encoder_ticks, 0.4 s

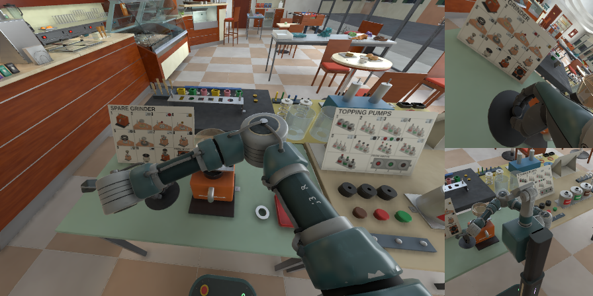R joints 89 -15 -100 102 55 -98 117, 363 247 158, 0 0 -100, 100 1 0, 21, tips 15 28 124, 24 64 125, 6 64 124, -10 42 56, -22 41 51. Torso joints 692. Base. Head 6 46. Camera 134 8 635, 69 7 -72, 10 -99 0
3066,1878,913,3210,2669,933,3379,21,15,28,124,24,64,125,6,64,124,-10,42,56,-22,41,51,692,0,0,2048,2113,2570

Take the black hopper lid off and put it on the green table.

2776,1856,914,3112,2392,876,3276,6,17,44,119,23,56,123,6,58,122,-11,42,56,-21,40,52,693,0,0,2048,2113,2570
